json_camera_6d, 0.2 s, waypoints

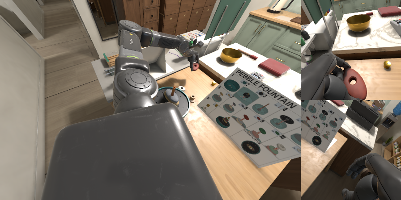R 426 388 104, -8 45 89, 82 -48 31, 30, tips 15 24 124, 24 69 125, 6 70 125, -10 40 66, -22 40 60. L 321 -245 723, 36 74 58, -64 64 -43, 51, tips 15 -3 125, 16 -94 127, 6 -44 63, -10 -42 57, -22 -41 52. Base. Head 75 56. Camera 605, 0 -55 -83
{"right": {"position": [0.426, 0.388, 0.104], "rotation": [-0.564, -0.756, 0.333, 0.822, -0.476, 0.313], "gripper": 0.030, "thumb": [0.015, 0.024, 0.124], "index": [0.024, 0.069, 0.125], "middle": [0.006, 0.070, 0.125], "ring": [-0.010, 0.040, 0.066], "little": [-0.022, 0.040, 0.060]}, "left": {"position": [0.321, -0.245, 0.723], "rotation": [0.684, 0.215, -0.697, -0.636, 0.643, -0.426], "gripper": 0.051, "thumb": [0.015, -0.003, 0.125], "index": [0.016, -0.094, 0.127], "middle": [0.006, -0.044, 0.063], "ring": [-0.010, -0.042, 0.057], "little": [-0.022, -0.041, 0.052]}, "base": [0.000, 0.000, 0.000], "head": [1.305, 0.983]}

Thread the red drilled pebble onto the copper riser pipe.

{"right": {"position": [0.425, 0.388, 0.104], "rotation": [-0.564, -0.756, 0.332, 0.822, -0.476, 0.312], "gripper": 0.031, "thumb": [0.015, 0.023, 0.124], "index": [0.024, 0.069, 0.125], "middle": [0.006, 0.070, 0.125], "ring": [-0.010, 0.040, 0.065], "little": [-0.022, 0.040, 0.059]}, "left": {"position": [0.278, -0.221, 0.657], "rotation": [0.309, 0.427, -0.850, -0.936, 0.294, -0.193], "gripper": 0.036, "thumb": [0.016, -0.023, 0.125], "index": [0.016, -0.077, 0.129], "middle": [0.006, -0.044, 0.063], "ring": [-0.010, -0.043, 0.056], "little": [-0.021, -0.041, 0.051]}, "base": [0.000, 0.000, 0.000], "head": [1.305, 0.983]}
